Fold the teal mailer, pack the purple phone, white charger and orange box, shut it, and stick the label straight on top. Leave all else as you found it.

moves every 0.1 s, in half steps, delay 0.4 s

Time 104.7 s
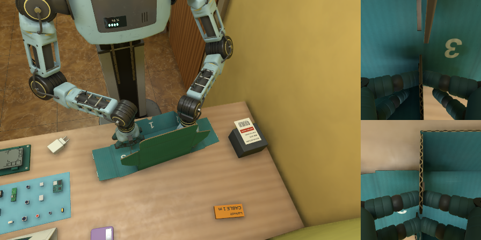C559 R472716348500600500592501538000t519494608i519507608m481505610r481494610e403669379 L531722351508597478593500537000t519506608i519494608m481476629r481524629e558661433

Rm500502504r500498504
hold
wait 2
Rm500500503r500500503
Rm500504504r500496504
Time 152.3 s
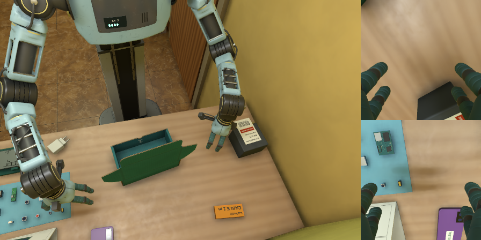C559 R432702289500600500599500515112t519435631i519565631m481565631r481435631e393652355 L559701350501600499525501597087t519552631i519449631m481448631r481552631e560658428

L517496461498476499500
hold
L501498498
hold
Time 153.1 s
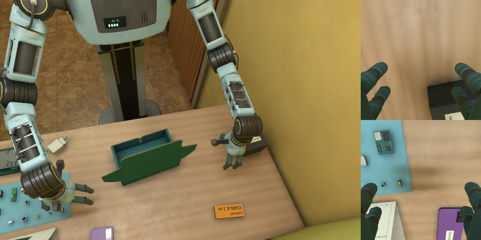C559 R432702289500600500599500516112t519435631i519565631m481565631r481435631e393652355 L567701333500600500490500600087t519552631i519449631m481448631r481552631e555651409

R499498502
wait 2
R499498502 B503501500
B510502500
B521505500
B531507500
B540509500
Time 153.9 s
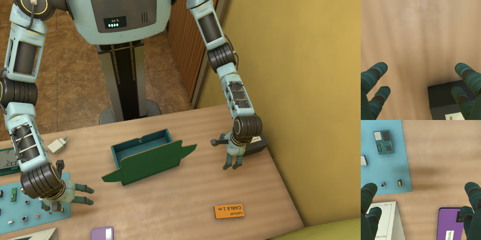C559 R432702288500600500599500516112t519435631i519565631m481565631r481435631e393652355 L567701333500600500490500600087t519552631i519449631m481448631r481552631e555651409

B546510500
B549512500
B549512500
L500496506500500500500 B547511500
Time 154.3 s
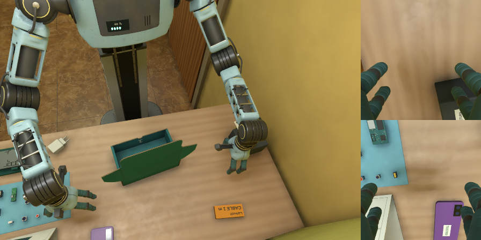C559 R436702282500600500599500516112t519435631i519565631m481565631r481435631e398651348 L572700327501600500490500600087t519552631i519449631m481448631r481552631e560651402

B542509500
B535508500
B526506501
B515503501
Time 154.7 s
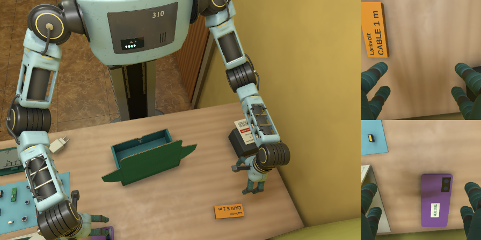C559 R449702264500600500599500516112t519435631i519565631m481565631r481435631e410652331 L585701309500600500491500600087t519552631i519449631m481448631r481552631e572651386

hold
L496496505
hold
hold
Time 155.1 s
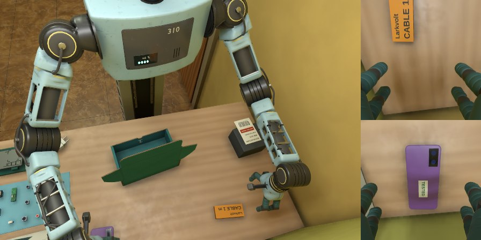C559 R459702251500600500599500516112t519435631i519565631m481565631r481435631e419652318 L594701296500600500490500600087t519552631i519449631m481448631r481552631e582651373

hold
hold
hold
hold
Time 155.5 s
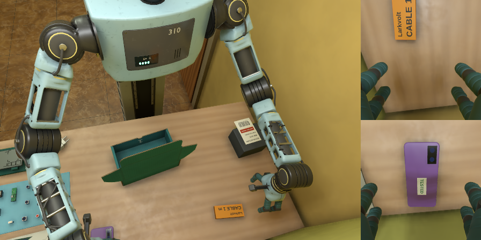C559 R459701251500600500599500516112t519435631i519565631m481565631r481435631e420652317 L594700296500600500490500600087t519552631i519449631m481448631r481552631e582651372

hold
hold
hold
L463506485
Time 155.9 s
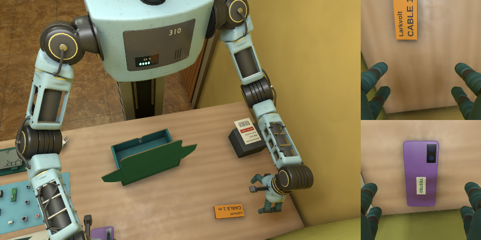C559 R459702250500600500599500516112t519435631i519565631m481565631r481435631e420652317 L595701295500600500490500600087t519552631i519449631m481448631r481552631e582651372

L424514468
L394520456
L391524455
L407536463
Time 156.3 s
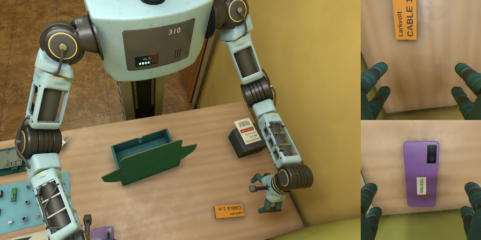C559 R459702251500600500599500516112t519435631i519565631m481565631r481435631e420652317 L595701296500600500490500600087t519552631i519449631m481448631r481552631e582651371

L431544473
L459536484
hold
hold
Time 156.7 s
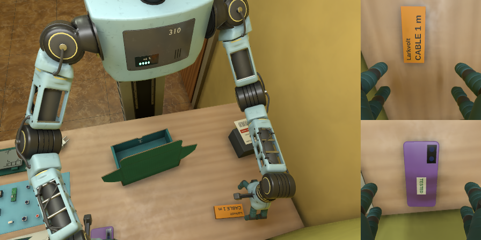C559 R459702251500600500599500516112t519435631i519565631m481565631r481435631e420652317 L581704289501600500490500600087t519552631i519449631m481448631r481552631e575651366

hold
hold
R501542504t500506500i500495500m500495500r500506500 L501520504499500502500t500495500i500504500m500505500r500495500
R502584507 L501540504
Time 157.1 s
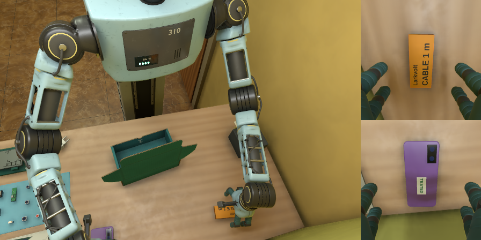C559 R459702251500600500599500516112t519435631i519565631m481565631r481435631e420652317 L571710285501600500490500600087t519552631i519449631m481448631r481552631e569650362

R502602507t500505500m500495500r500506500 L501552504t500495500i500504500m500505500
R501590504t500505500i500496500m500495500r500506500 L501550503t500495500i500504500m500505500r500495500
R501568504t500505500i500496500m500495500r500506500 L501542503t500495500i500504500m500505500r500495500
R501552504t500505500i500496500m500495500r500506500 L499536504t500495500i500504500m500505500r500495500
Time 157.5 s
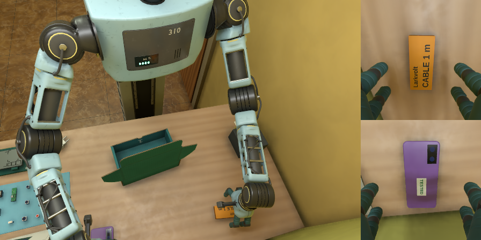C559 R459705251500600500599500516108t519439631i519563631m481562631r481438631e420652317 L571712285500600500490500600083t519550631i519450631m481450631r481550631e569650362

R501536503t500505500i500496500m500496500r500506500 L499528504t500495500i500504500m500505500r500495500
R499526502t500505500i500496500m500496500r500506500 L501522503t500495500i500505500m500505500r500495500
R499516502t500505500i500496500m500496500r500506500 L501516503t500495500m500505500r500495500
R501510503t500505500i500496500m500496500r500506500 L499510502t500495500i500505500m500505500r500495500
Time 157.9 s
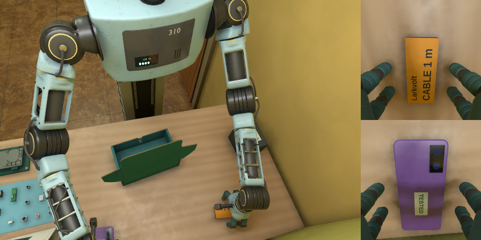C559 R459720251500600500599500516096t519445631i519558631m481556631r481445631e423654318 L571721285500600500490500600073t519544631i519454631m481456631r481545631e567650361

Rt500505500i500496500m500496500r500506500 L499506504t500495500i500505500m500505500r500495500
R501502503t500505500i500496500m500495500r500506500 Lt500495500i500505500m500505500r500495500
Rt500506500i500496500m500495500r500506500 Lt500495500i500505500m500505500r500495500
Rt500506500i500496500m500495500r500501500 Lt500495500i500505500m500505500r500495500
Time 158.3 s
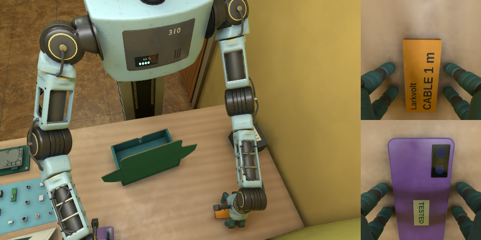C559 R459725251500600500599500516086t519451631i519553631m481552631r481452631e425655319 L571725285500600500490500600062t519538631i519459631m481461631r481539631e565649359

Rt500506500i500495500m500495500 Lt500495500i500505500m500505500r500495500
Rt500506500i500495500m500495500 Lt500495500i500505500m500505500r500495500
Rt500501500i500495500m500499500 Lt500495500i500505500m500505500r500495500
Ri500495500 Lt500495500i500505500m500505500r500495500
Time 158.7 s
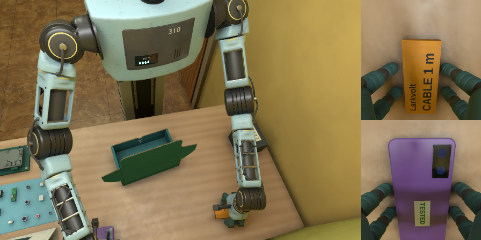C559 R459725251500600500599500516078t519456631i519550631m481548631r481457631e426655319 L571725285500600500490500600053t519533631i519463631m481466631r481536631e565648359

Ri500494500 Lt500495500i500505500m500505500r500495500
Rt500502500i500498500m500498500r500503500 Lt500499500i500505500m500501500r500495500
Rt500508500i500489500m500488500r500512500 Li500500499m500499500r500495500
Rt500515499i500480499m500479499r500522498 Lt500497499i500505499m500505499r500496499
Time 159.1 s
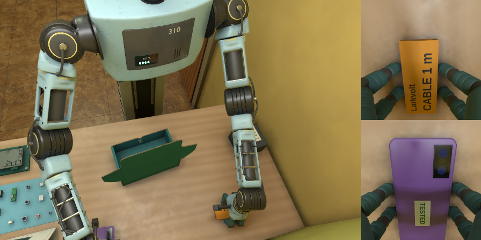C559 R459725251500600500599500516073t519458631i519548631m481547631r481457631e426655318 L571725285500600500490500600045t519528631i519467631m481470631r481533631e565648359

Rt500518498i500474498m500473497r500526496 Lt500493498i500510498m500510498r500491498
Lt500490498i500515497m500516497r500486497
R501500503i500474498 L501500503m500515497
R501494503r500524497 L501494504
R501482503 L501480504
R501466503 L501460504
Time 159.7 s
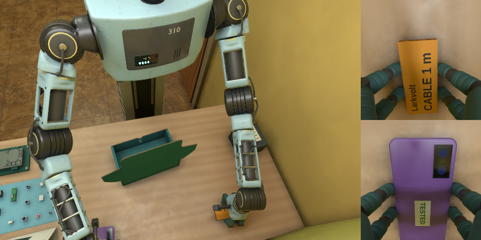C559 R459725251500600500599500516069t519460631i519545631m481545631r481460631e426655318 L571725285500600500490500600041t519526631i519469631m481472631r481529631e565648359

R498446506 L507442511
R497432509 L517428518
R490422524 L537430535
R484420543 L562438554
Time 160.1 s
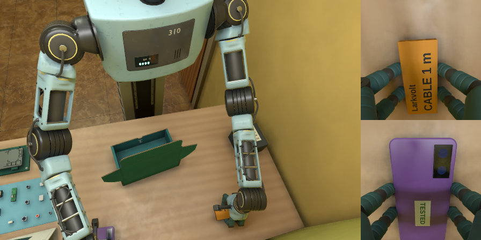C559 R459724251500600500599500516069t519460630i519545631m481545631r481460631e425655319 L571723285500600500490500600040t519526631i519470631m481473631r481529631e565649359

R475422561 L582448571
R469424574 L592452579
R473438567 L595454582
R484462543 L597456583
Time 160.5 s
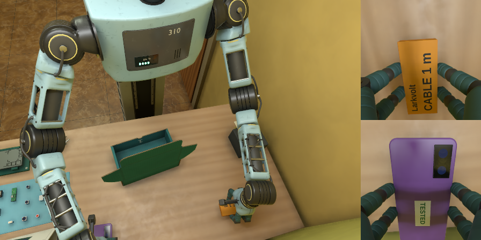C559 R458713253500600499599500516069t519460630i519545631m481545631r481460631e421654319 L575712288500600500490500600040t519526631i519470631m481473631r481529631e570652364

L580464569
R498494506 L551478542
hold
hold
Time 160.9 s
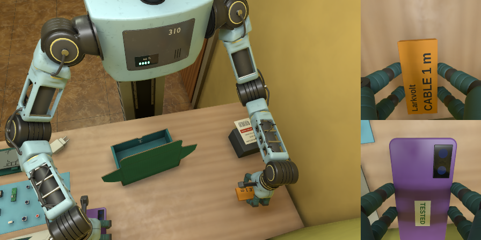C559 R454701264500600499599500516069t519460630i519545631m481545631r481460631e410654325 L590704301500600499490501600040t519526631i519470631m481473631r481529631e580656376

hold
hold
hold
hold
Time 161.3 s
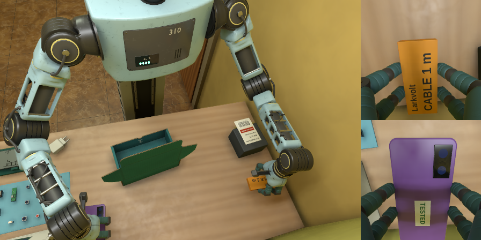C559 R454700265500600500599500516069t519460630i519545631m481545631r481460631e408654326 L598700308500600500490500600040t519526631i519470631m481473631r481529631e586656383

B497499500
B488496501
B475491501
B462486501
B452483502
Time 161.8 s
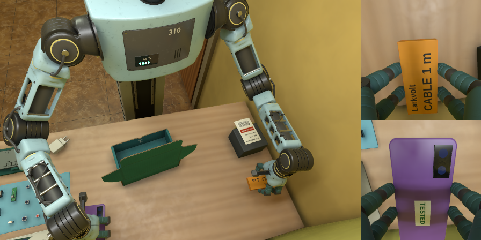C559 R454700265500600500599500516069t519460630i519545631m481545631r481460631e408654326 L598700308500600500490500600040t519526631i519470631m481473631r481529631e586655383

B446480503
B442479503
B442479502
B446480502
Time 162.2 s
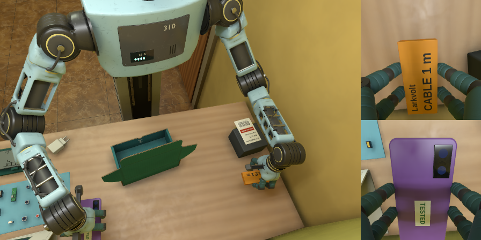C559 R448701272499600500599501516069t519460630i519545631m481545631r481460631e401654334 L592701315499600500490500600040t519526631i519470631m481473631r481529631e579656391

B453483502
B462486502
B473490501
B486495501
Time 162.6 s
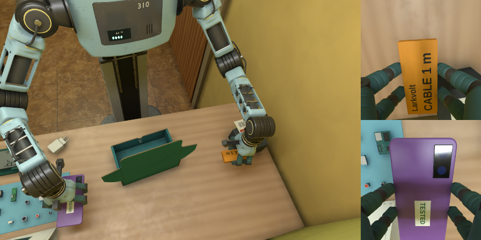C559 R432700289500600500599500517069t519460630i519545631m481545631r481460631e384654352 L577700333500600500489500599040t519526631i519470631m481473631r481529631e562656411

hold
hold
hold
hold
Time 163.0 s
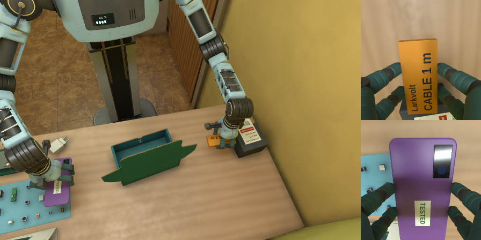C559 R419700304500600500598500517069t519460630i519545631m481545631r481460631e372654364 L563700349500600500489500599040t519526631i519470631m481473631r481529631e549655424

hold
hold
hold
hold
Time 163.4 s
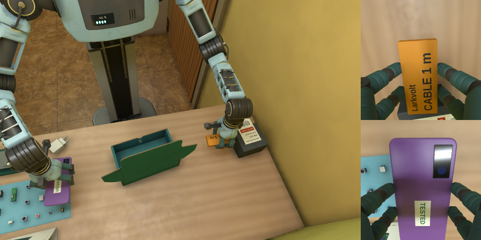C559 R419701304500600500598500517069t519460630i519545631m481545631r481460631e372654365 L562701349499600500489500599040t519526631i519470631m481473631r481529631e548655425

hold
hold
hold
R527496520500516500500
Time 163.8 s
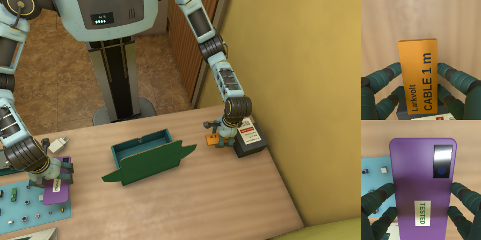C559 R418700305500600500598500517069t519460630i519545631m481545631r481460631e371654365 L562700350500600500489500599040t519526631i519470631m481473631r481529631e548655425

R556494535500532500500
R577494549500544500500
R583494553500548500500
R583494555500548500500
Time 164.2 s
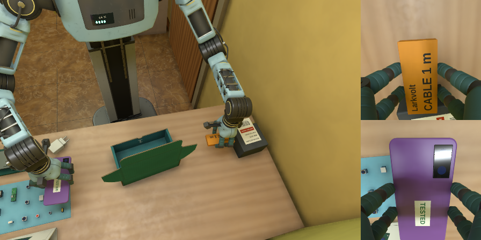C559 R418701305500600500598500517069t519460630i519545631m481545631r481460631e371654365 L562700350500600500489500599040t519526631i519470631m481473631r481529631e548655425

R583494555500548500500
R583494553501548498500
R583494553501548498500
R583492553501548498500
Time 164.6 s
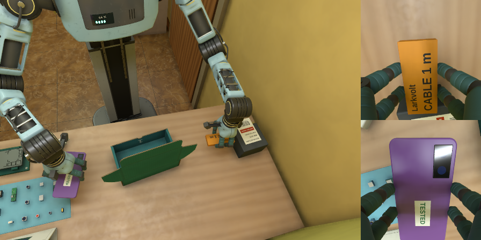C559 R429700311500600500600500496069t519460630i519545631m481545631r481460631e377658367 L562700350500600500489500599040t519526631i519470631m481473631r481529631e548655425

R583492553500548500500
R583494553498548499500
R582494552498548499500
R582494552501548498500
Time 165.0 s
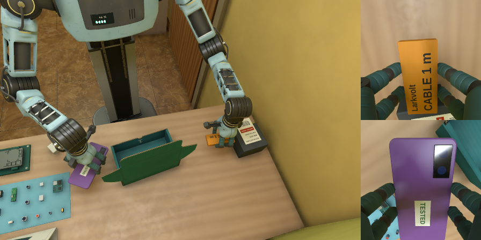C559 R443699320500600500595500468069t519460630i519545631m481545631r481460631e387663369 L562700350500600500489500599040t519526631i519470631m481473631r481529631e548655425

R582494552501548498500
R581494554501548498500
R582494552500548500500
R580494552500548500500
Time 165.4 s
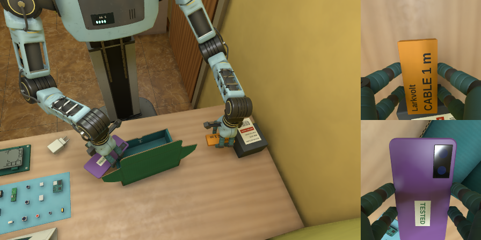C559 R457699329499600500582500442069t519460630i519545631m481545631r481460631e399666373 L562700350500600500489500599040t519526631i519470631m481473631r481529631e548655425

R578496545500544500500
R570504523499536497500
R558512503499528497500
R536512493
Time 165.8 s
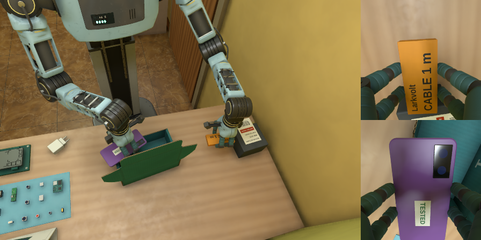C559 R471698337500600500562500421069t519460630i519545631m481545631r481460631e411668378 L562700350500600500489500599040t519526631i519470631m481473631r481529631e548655425

R517506493
hold
hold
hold
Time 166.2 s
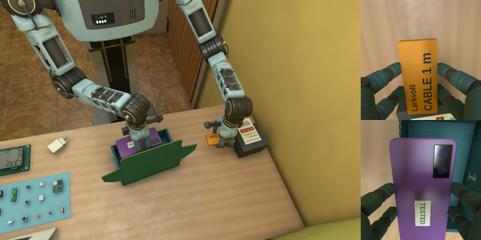C559 R483699342499600500544500410069t519460630i519545631m481545631r481460631e422667381 L562700350500600500489500599040t519526631i519470631m481473631r481529631e548655425

hold
R497498501
hold
R496498501500502500500
hold
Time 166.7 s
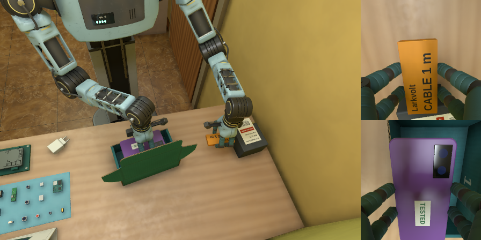C559 R487700341500600500539500408069t519460630i519545631m481545631r481460631e424666381 L562700350500600500489500599040t519526631i519470631m481473631r481529631e548655425

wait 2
R505512485
R514528471
R515548469
R510562476
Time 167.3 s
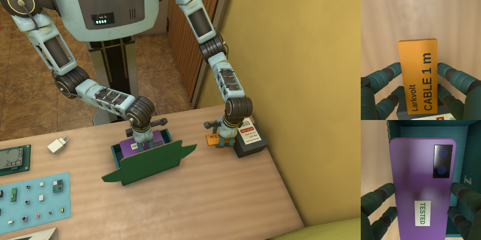C559 R486700341500600500539500408069t519460630i519545631m481545631r481460631e424666381 L562700350500600500489500599040t519526631i519470631m481473631r481529631e548655425

R504572489
R499574496
R498568499
R497560501
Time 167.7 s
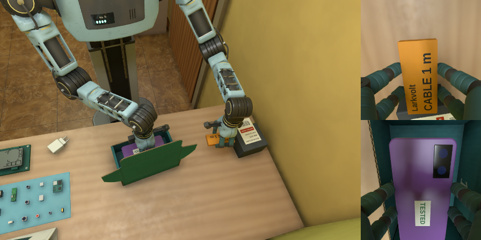C559 R488704338500600500539500408069t519460630i519545631m481545631r481460631e425665379 L562700350500600500489500599040t519526631i519470631m481473631r481529631e548655425

R497546501
R497534501
R497518501
hold
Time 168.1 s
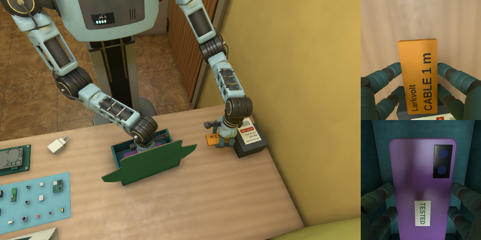C559 R489717336500600500539500408069t519460630i519545631m481545631r481460631e426665379 L562700350500600500489500599040t519526631i519470631m481473631r481529631e548656425

hold
hold
R497500501t500508500i500487500m500486500r500512499
Rt500499500i500499500m500499500r500499500
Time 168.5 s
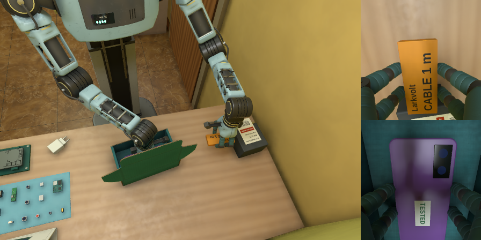C559 R489724336500600500539500408069t519460630i519545631m481545631r481460631e426665379 L562700350500600500489500599040t519526631i519470631m481473631r481529631e548655425

Rt500498500i500502500m500502500r500498500
Rt500496500i500504500m500504500r500496500
Rt500492500i500507500m500507500r500492500
Rt500492500r500492500
Rt500496500i500501500m500501500r500492500
Ri500497500m500498500r500496500
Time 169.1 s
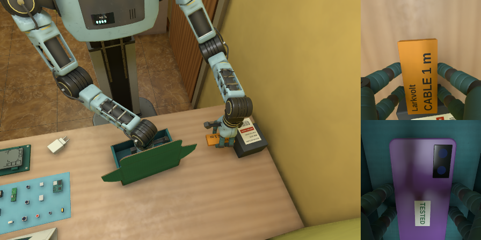C559 R489724336500600500539500408073t519458631i519547631m481547631r481458631e426665379 L562700350500600500489500599040t519526631i519470631m481473631r481529631e548655425

Rm500497500r500500501
Rr500502500
hold
hold
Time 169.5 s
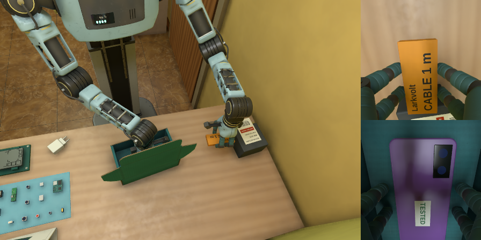C559 R489724336500600500539500408086t519450631i519552631m481552631r481450631e426665379 L562700350500600500489500599040t519526631i519470631m481473631r481529631e548655425

hold
Rr500501500
R499490502
R499474502
R497452503
R496432505
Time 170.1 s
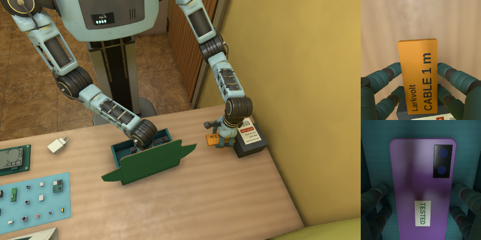C559 R489724336500600500539500408082t519451631i519549631m481550631r481451631e426665379 L562700350500600500489500599040t519526631i519470631m481473631r481529631e548655425

R491416509 L483490520500498500500
R485408518 L458478551500494500500
R466412525500498500500 L430470570500490500500
R441430527500494500500 L409470565500488500500
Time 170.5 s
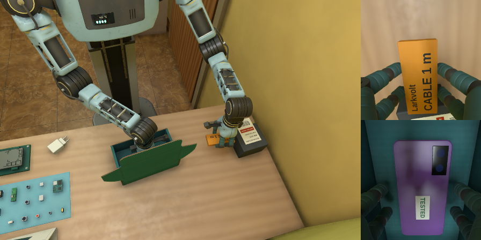C559 R489719336500600500539500408082t519451631i519549631m481549631r481451631e425665379 L562700350500600500489500599040t519526631i519470631m481473631r481529631e548655425

R413454522501488503500 L392474538500488500500e487518527
R390478514501484503500 L377482508502486501500e496502494
R377494509501482503500 L368488484502486501500e502488469
R369502507501480503500 L364492472502486501500e500482449
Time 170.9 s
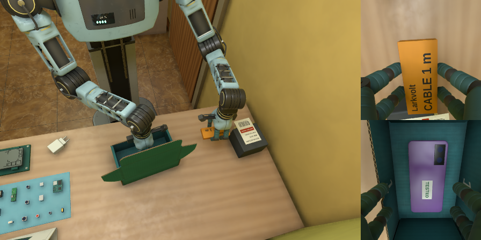C559 R486705339501600499539499408082t519451631i519549631m481549631r481451631e424666380 L555697358500600499485501599040t519526631i519470631m481473631r481529631e548658431

R369502507501480503500 L363494467499488502500e495478439
R367504508499480502500 L363496467499488502500e487478432
R367504508499480502500 L363500467499488502500e464488431
R367504508499480502500 L363506467499486502500e441498432
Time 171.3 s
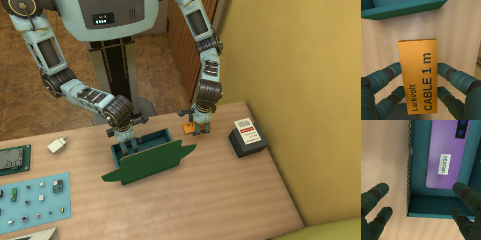C559 R468701341501600500547499412082t519451631i519549631m481549631r481451631e411670383 L535694359500600500477500597040t519526631i519470631m481473631r481529631e546660433

R367504506501480503500 L364510465499486502500
R367504506501478503500 L368514465500488500500
R367504506501480503500e398464546 L387518460500490500500
R369502507499480502500e403458552 L417524453498492499500
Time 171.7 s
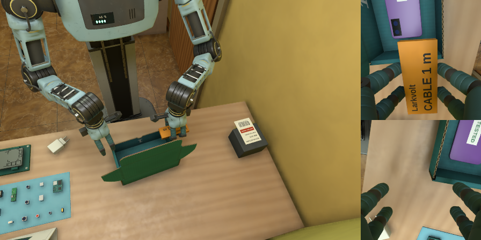C559 R446701343501600499557499418082t519451631i519549631m481549631r481451631e392671388 L512694353500600500470500595040t519526631i519470631m481473631r481529631e544657422

R373504508499480502500e410454554 L449522458497494501500
R377506508499480502500 L475516473
R394518507499484502500
R420536507499488502500
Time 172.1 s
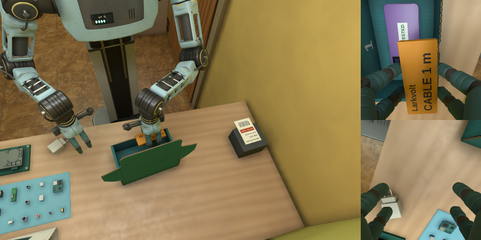C559 R424702343501600500567499425082t519451631i519549631m481549631r481451631e373666395 L491697346501600501464500593040t519526631i519470631m481473631r481529631e530658412

R448540506501492503500
R473528504
hold
hold
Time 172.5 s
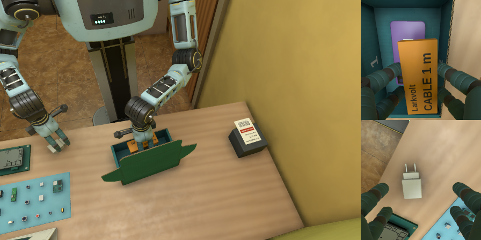C559 R404704344501600500574499433082t519451631i519549631m481549631r481451631e359658405 L486700342500600500462500592040t519526631i519470631m481473631r481529631e524656407

R499500502
hold
L502500501
L507512485
